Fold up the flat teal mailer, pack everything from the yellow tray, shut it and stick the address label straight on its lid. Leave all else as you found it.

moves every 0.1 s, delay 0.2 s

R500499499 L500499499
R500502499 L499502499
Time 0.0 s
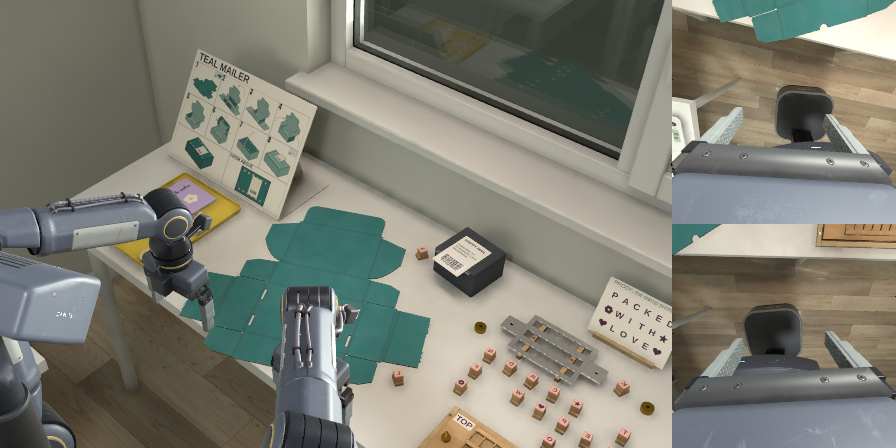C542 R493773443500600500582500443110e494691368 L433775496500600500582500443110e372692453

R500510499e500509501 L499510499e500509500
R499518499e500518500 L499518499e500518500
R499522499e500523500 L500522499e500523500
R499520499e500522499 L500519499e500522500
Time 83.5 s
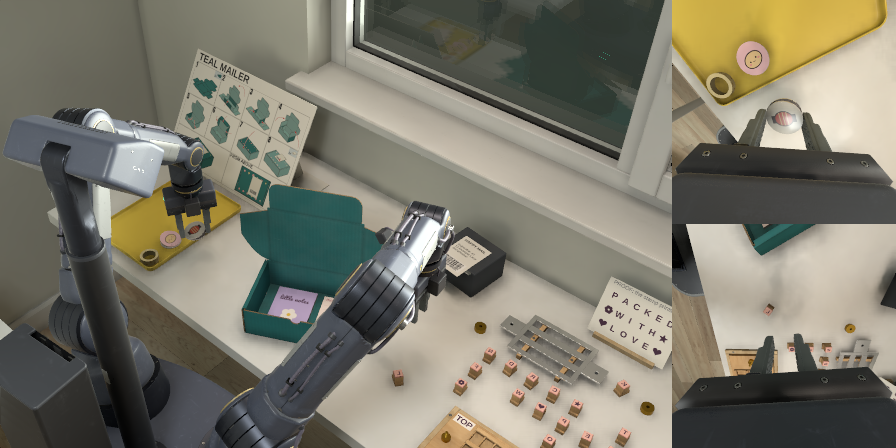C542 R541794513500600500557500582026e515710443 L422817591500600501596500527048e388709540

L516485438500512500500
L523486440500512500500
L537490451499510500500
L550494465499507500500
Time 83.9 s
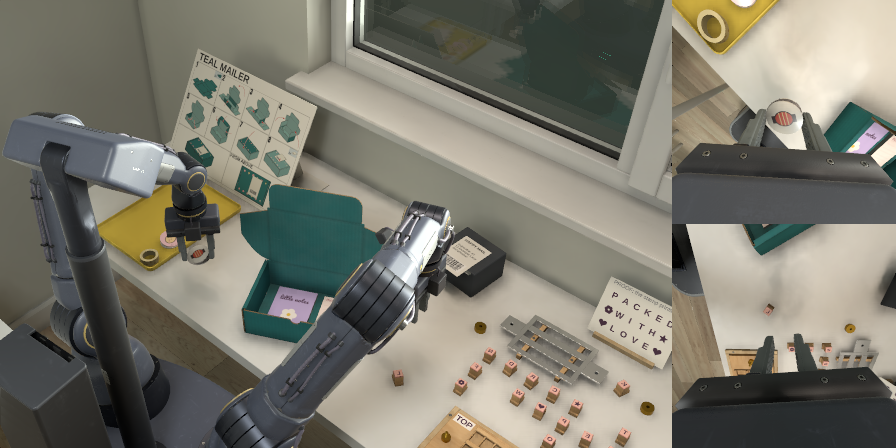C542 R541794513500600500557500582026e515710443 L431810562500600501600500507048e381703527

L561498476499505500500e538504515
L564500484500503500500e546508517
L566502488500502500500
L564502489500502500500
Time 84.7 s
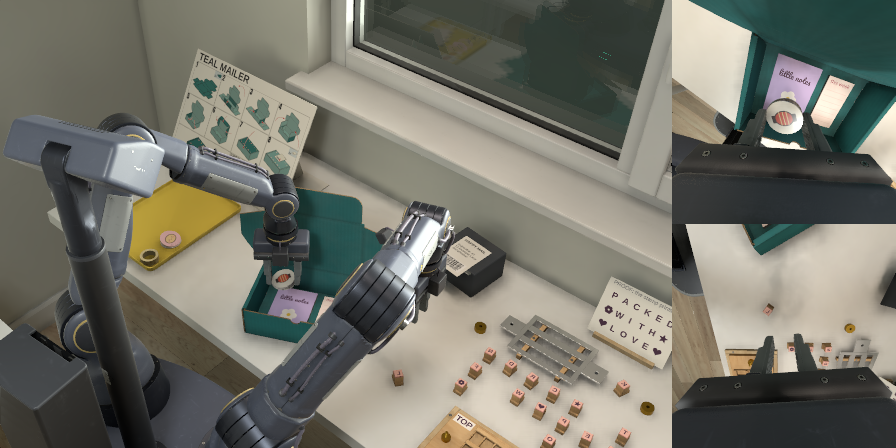C542 R541794513500600500557500582026e515710443 L481810549499600500600501497048e416710533

L537518494
L519530497
L507540499
L501543500
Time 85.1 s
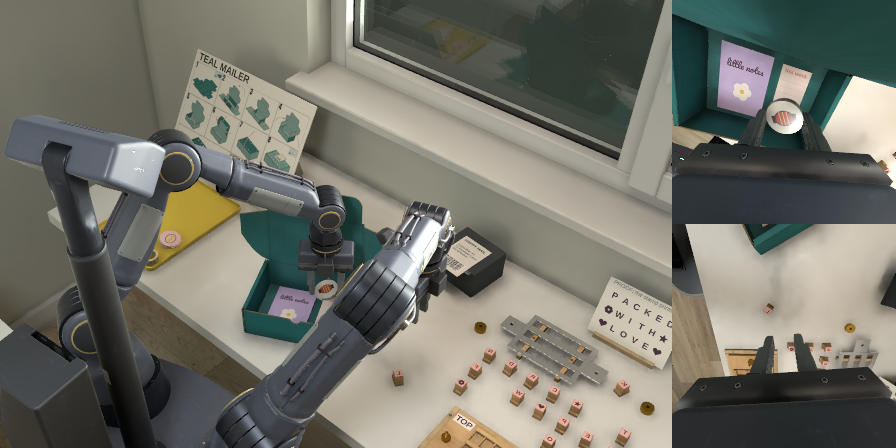C542 R541794513500600500557500582026e515710443 L499820546499600500600501496048e432719534

L498534500
L498521500
L498510500
hold
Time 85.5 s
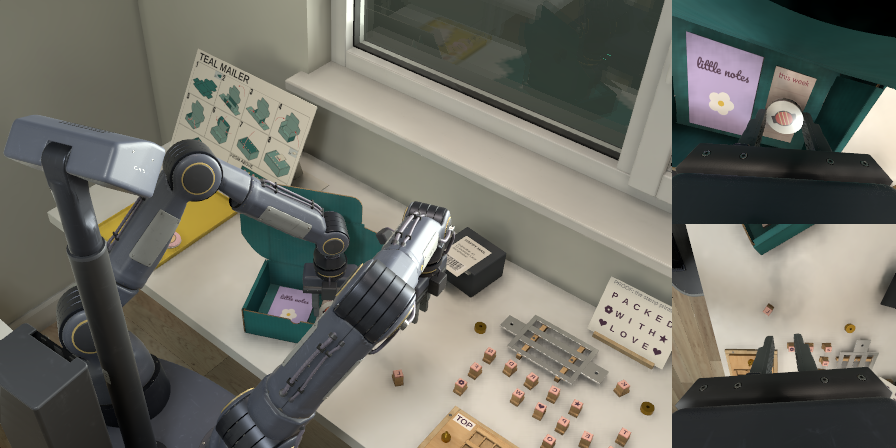C542 R541794513500600500557500582026e515710443 L499832546500600500600500496048e438725536

hold
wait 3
L498499501
hold
hold
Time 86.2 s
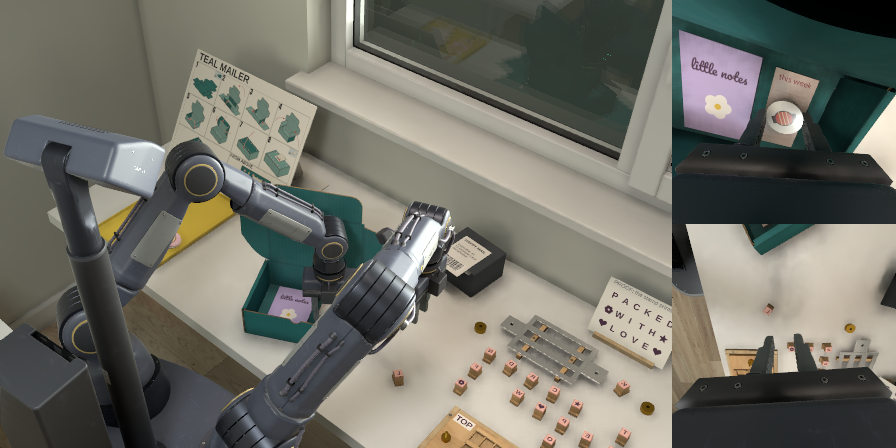C542 R541794513500600500557500582026e515710443 L498833546500600500600500496048e438725536

hold
L499499499500500500509
hold
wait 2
L499497500
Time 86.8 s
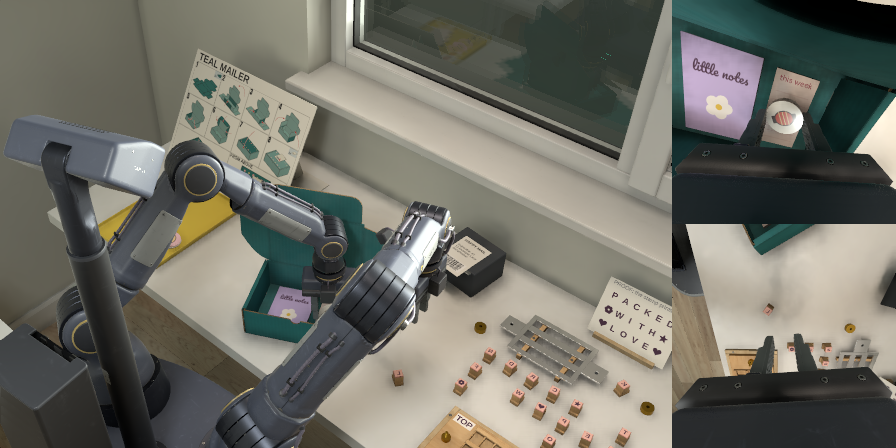C542 R541794513500600500557500582026e515710443 L498833546500600500600500496057e438725536

L499486500
L499471500
L498457500
L495452500
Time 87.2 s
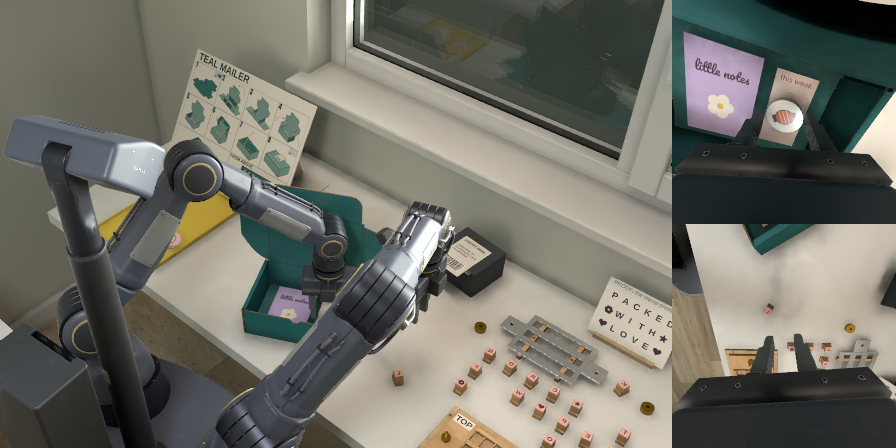C542 R541794513500600500557500582026e515710443 L498829546500600500600500496057e436722535

L481463502
L465478506
L449491510
L439496511500499500503
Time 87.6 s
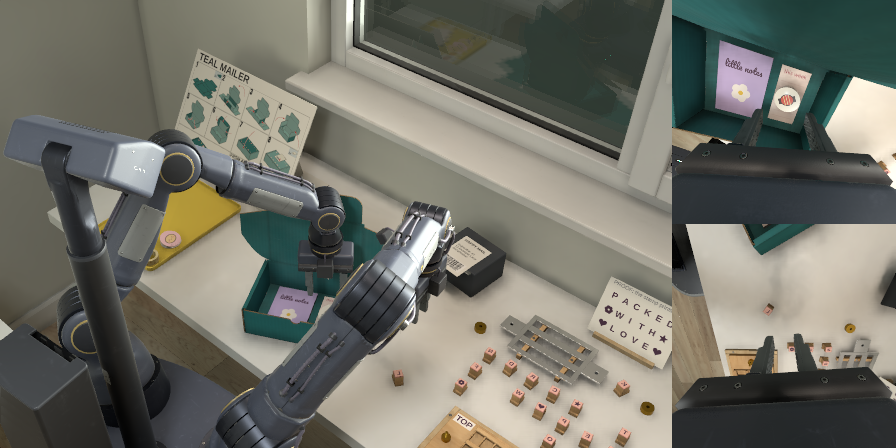C542 R541794513500600500557500582026e515710443 L493813547500600500600500496057e424714533

L433498512e448484503
L433497511
L433497511
L433498512500499501500
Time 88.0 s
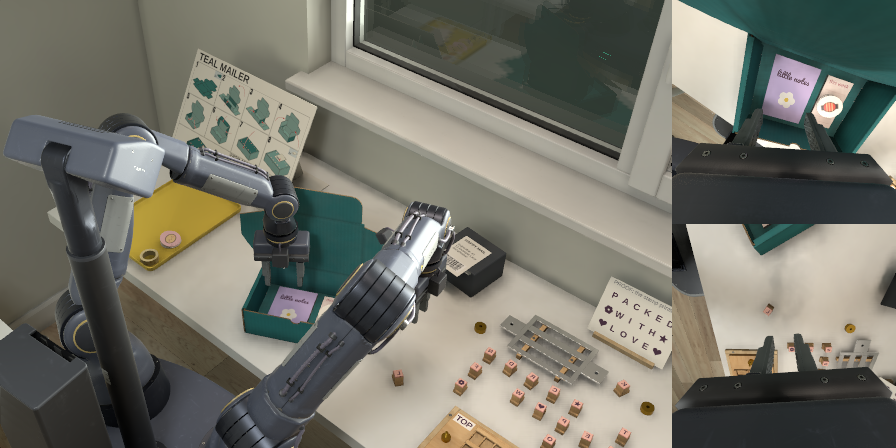C542 R541794513500600500557500582026e515710443 L464811552501600500600499496057e403706533

L436500517
L440502523499498501500
L446505533499498500500
L455509542500498500500
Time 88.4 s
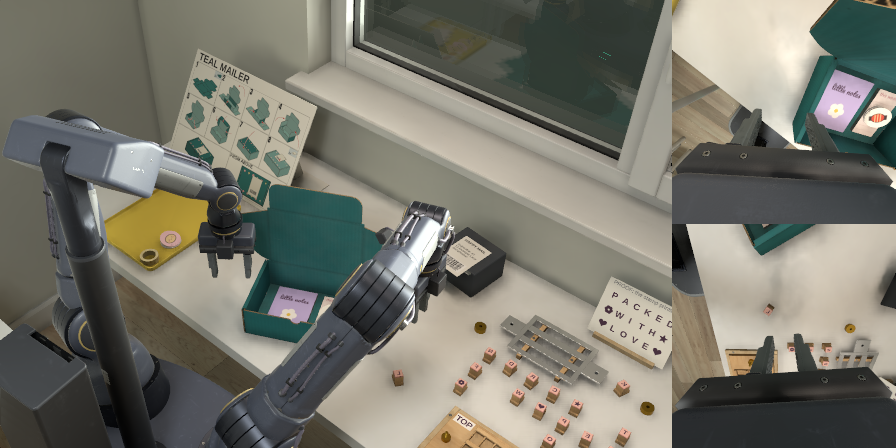C542 R541794513500600500557500582026e515710443 L440811558500600500600500497060e383703529

L461512550501498501503
L465513554500497501500
L467514556500497500500
L468514554501497500504
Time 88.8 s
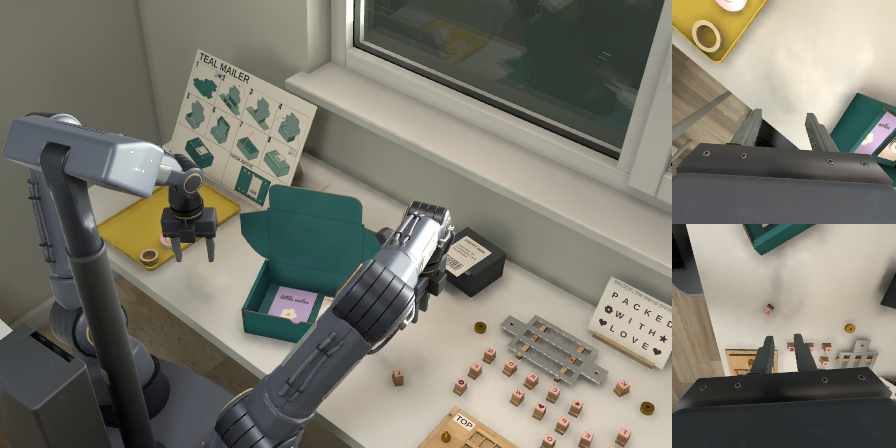C542 R541794513500600500557500582026e515710443 L421815577500600500600500501060e381706534

L468514553
L470513550501498500500
L478510538500498500500
L485506526
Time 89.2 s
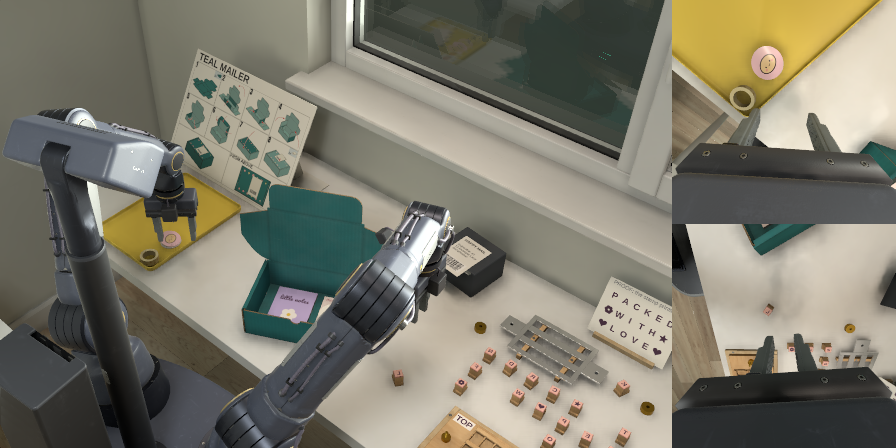C542 R541794513500600500557500582026e515710443 L407821599500600500600500504064e383713546

L494502512
hold
hold
hold
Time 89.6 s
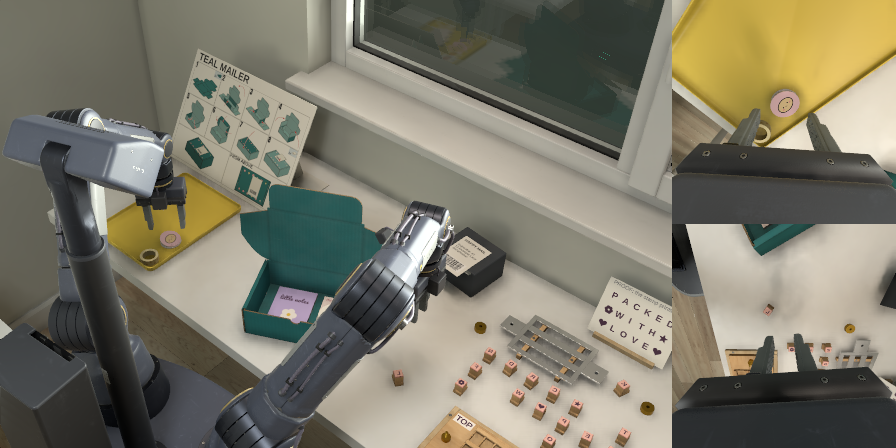C542 R541794513500600500557500582026e515710443 L402824609500600499600500506064e383716551

hold
hold
L501499498
hold
hold
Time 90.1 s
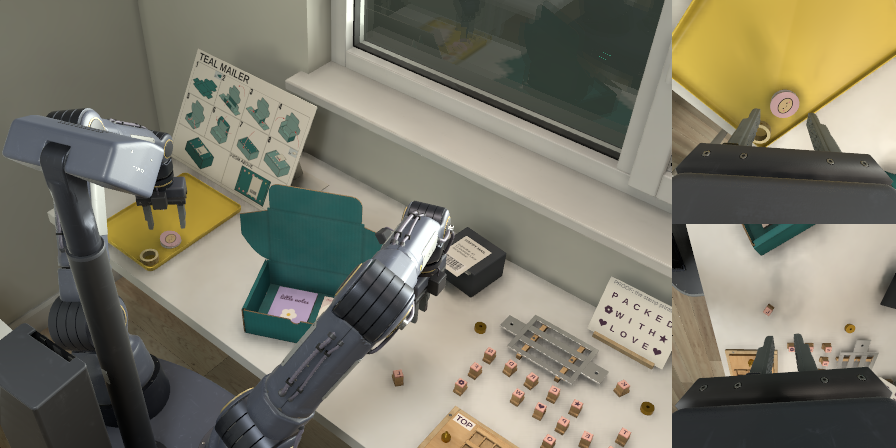C542 R541794513500600500557500582026e515710443 L402824609500600500600500506064e383716550

hold
L500507499
L500516499501500500497
L499521499
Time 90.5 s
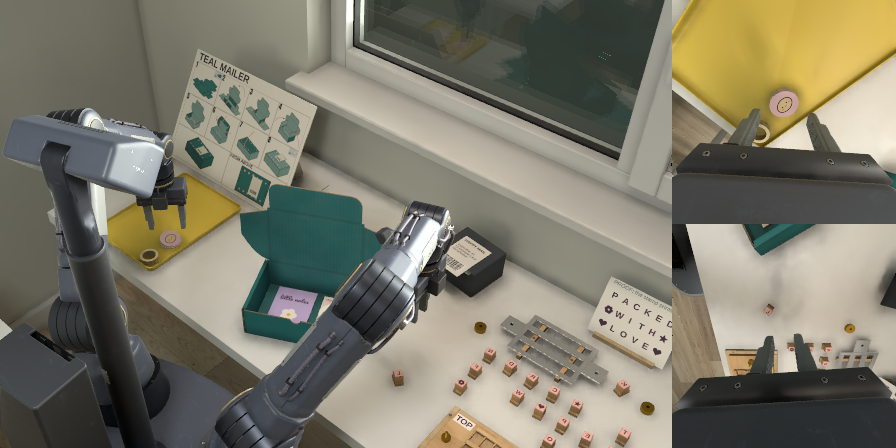C542 R541794513500600500557500582026e515710443 L402824609500600500600500506064e383717551

L499521499
L499518499
L500513499
L500507499
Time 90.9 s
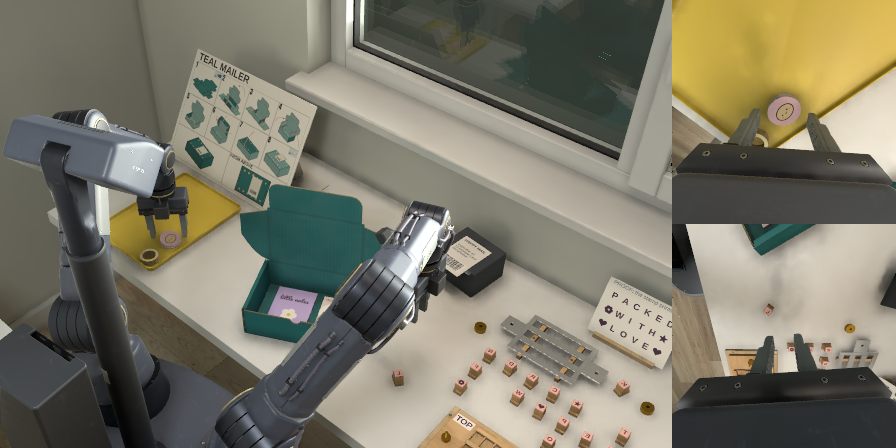C542 R541794513500600500557500582026e515710443 L402833609500600500600500506061e385720555

hold
hold
L500499499500500500485
hold
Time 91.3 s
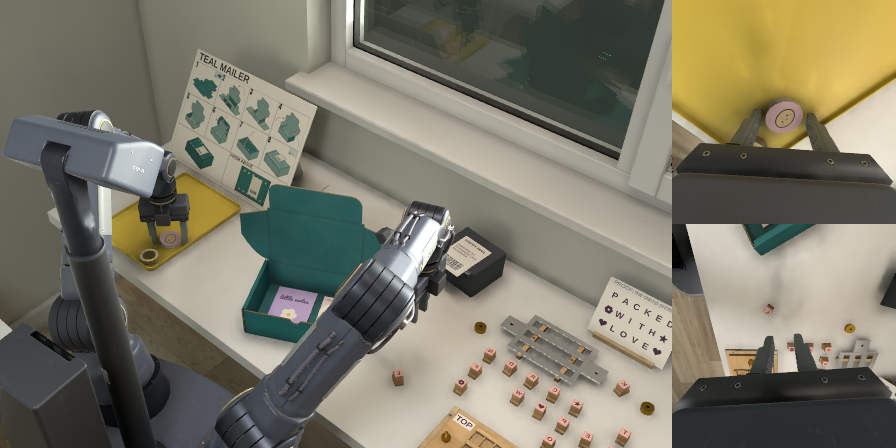C542 R541794513500600500557500582026e515710443 L402835609500600500600500506061e385721556

hold
hold
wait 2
L500485500
L501472498
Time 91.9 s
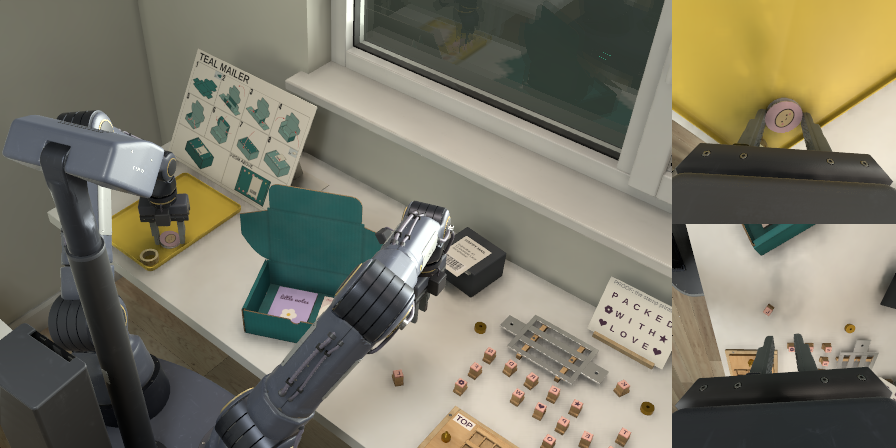C542 R541794513500600500557500582026e515710443 L402835609500600500600500506048e385721556

L506467488
L512470475500501500500
L521475459500502500500
L528480448500503500500
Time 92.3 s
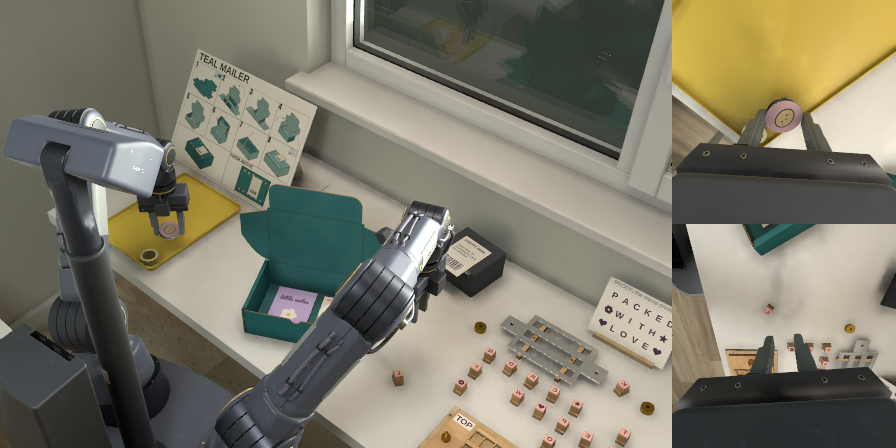C542 R541794513500600500557500582026e515710443 L405823604500600500600500505048e384714547

L531482443500503500500
L531482441499503500500
L532482441499503500500
L535483443499503500500
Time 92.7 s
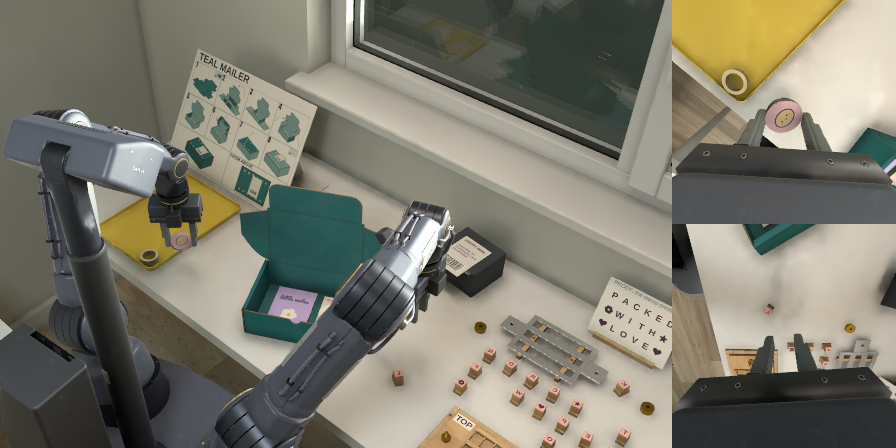C542 R541794513500600500557500582026e515710443 L419814578500600500600500500048e381706533

L542487451499503500500
L551491461
L559496473500501500500
L565499482500501500500
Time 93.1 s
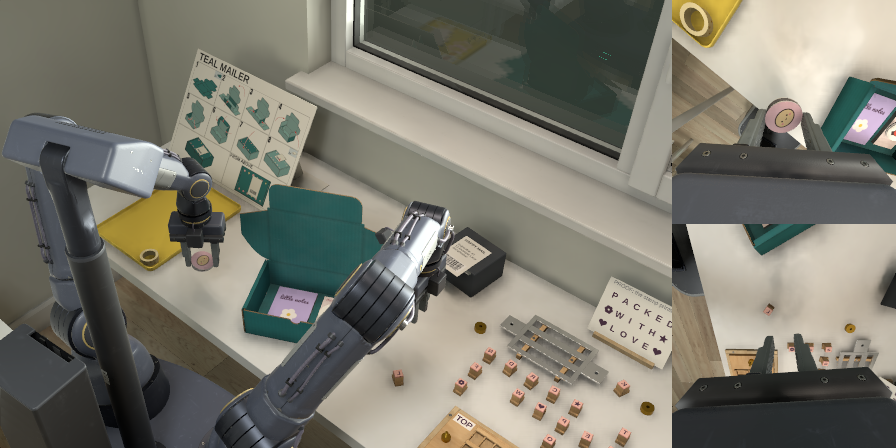C542 R541794513500600500557500582026e515710443 L436810561500600500600500497048e383703528

L566501488
L566502490
L564503490500501499500
L557506491e545517509
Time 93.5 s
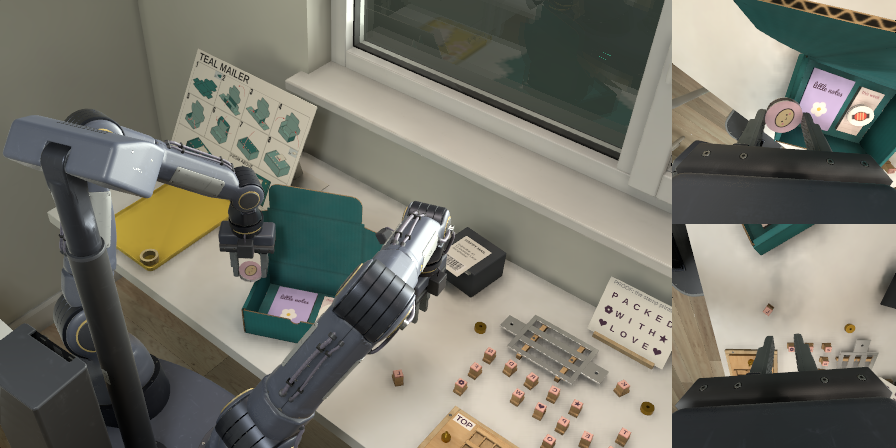C542 R541794513500600500557500582026e515710443 L464810555499600500600501496048e403707533

L541518494
L522531498
L508541500
L501544500
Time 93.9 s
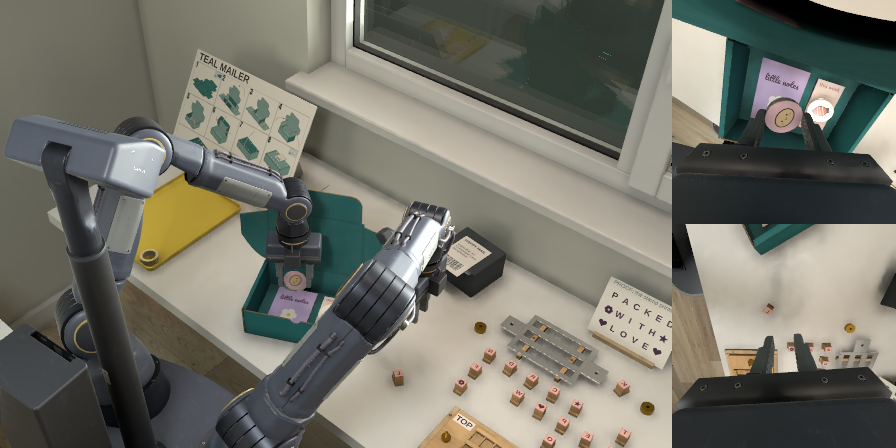C542 R541794513500600500557500582026e515710443 L482820552499600500600501495048e420713536

L498535500
L498522500
L499510500
hold
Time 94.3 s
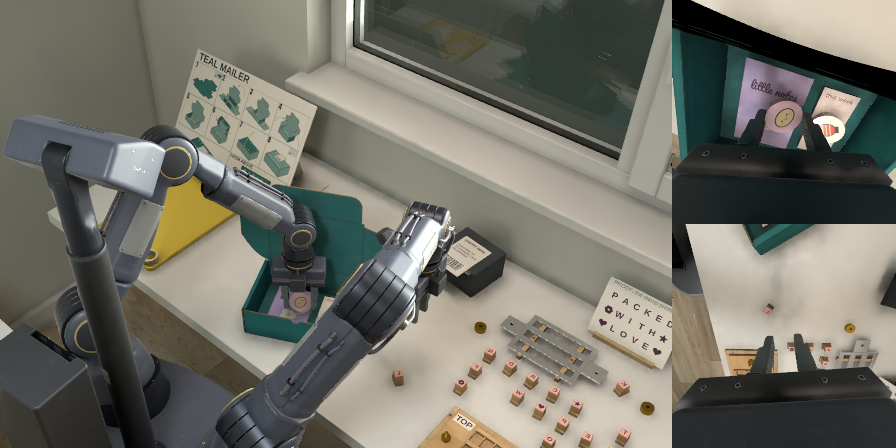C542 R541794513500600500557500582026e515710443 L482833552499600500600501495048e427719539

hold
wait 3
L498499500
hold
hold
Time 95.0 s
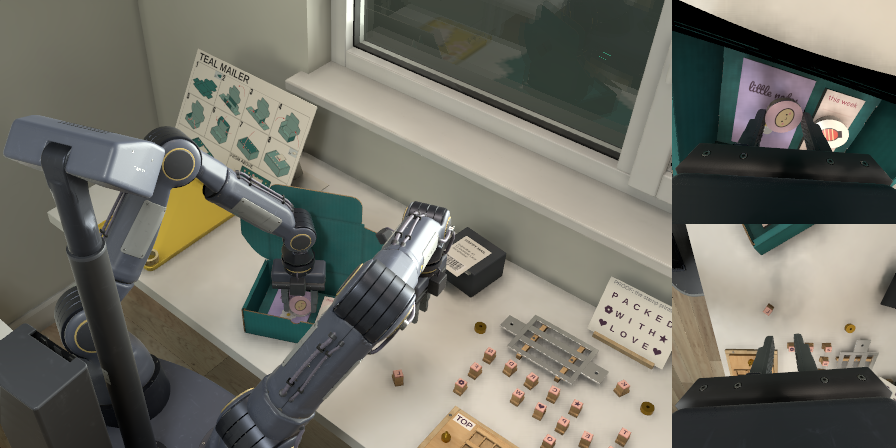C542 R541794513500600500557500582026e515710443 L482833552500600500600500495048e428720539

hold
L499500500500500500509
hold
hold
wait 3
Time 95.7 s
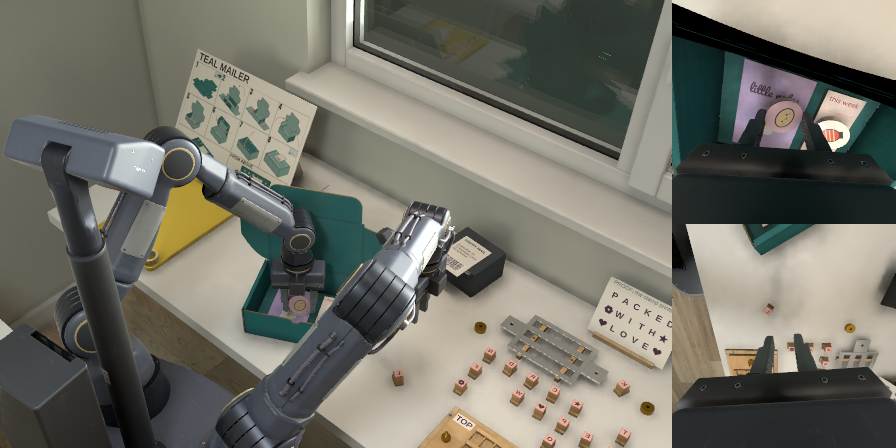C542 R541794513500600500557500582026e515710443 L482833552500600500600500495057e428720539

L499491499
L499476499
L499461500
L497450501
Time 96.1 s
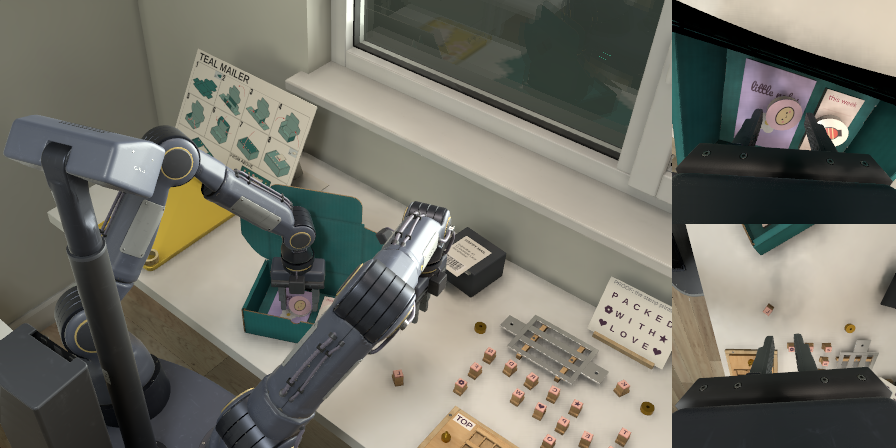C542 R541794513500600500557500582026e515710443 L482827552500600500600500495057e425718538

L485456503500502500496
L468473507500504500500
L451487513500505500491
L439493517499507500500
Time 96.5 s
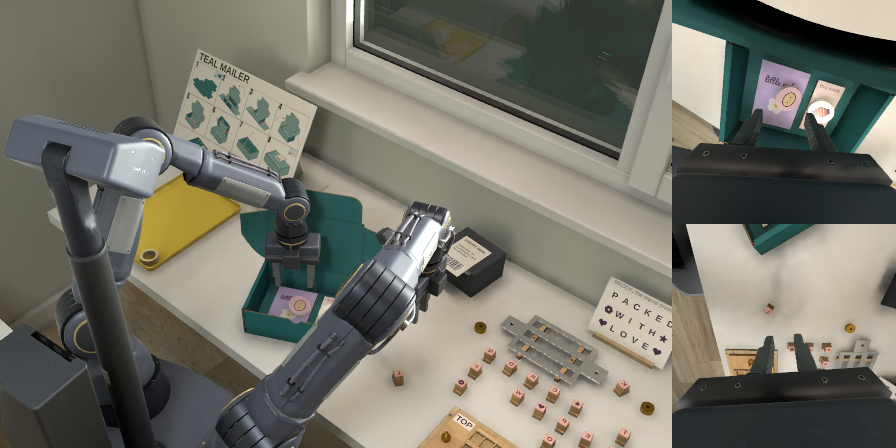C542 R541794513500600500557500582026e515710443 L473812554500600501600500492057e413710535

L433497518499508500493
L431498519500508501500
L433501522500510501495
L434504526500512500500
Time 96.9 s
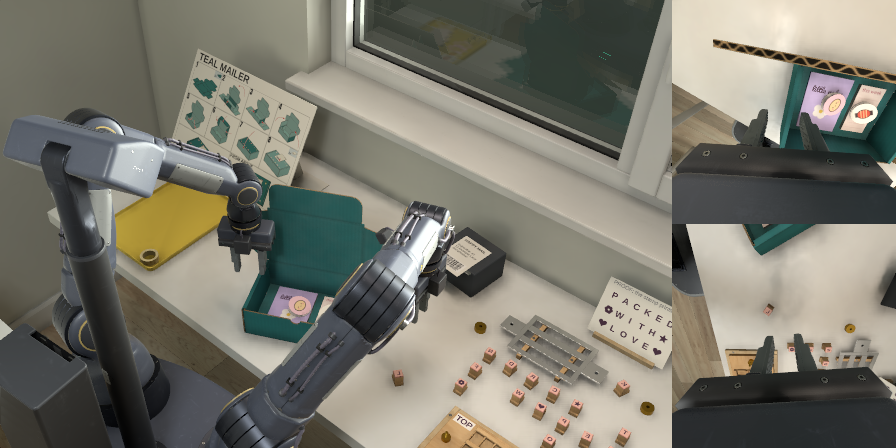C542 R541794513500600500557500582026e515710443 L449810561500600500598500482043e392705533

L437509531500514500494
L443512533500516501500
L444515537500518501495
L444515538501518500500
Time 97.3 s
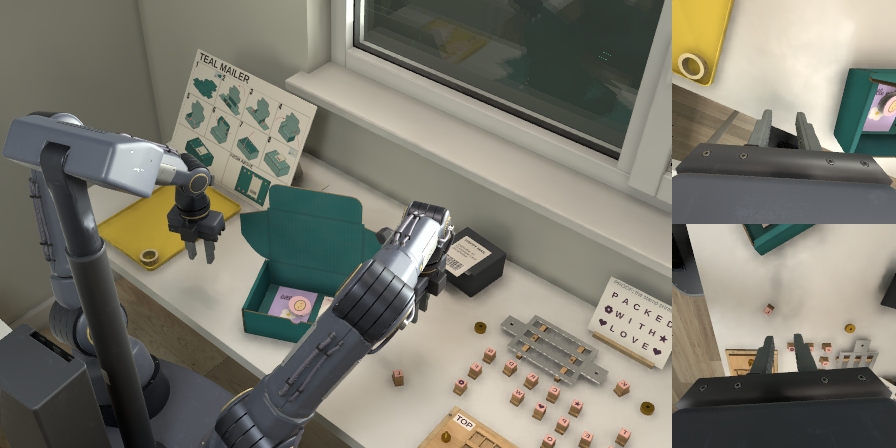C542 R541794513500600500557500582026e515710443 L420815576500600499591500459027e379705532

L445515537501518500494
L447514535501518501500
L454512531500515501500
L465509523500511500500
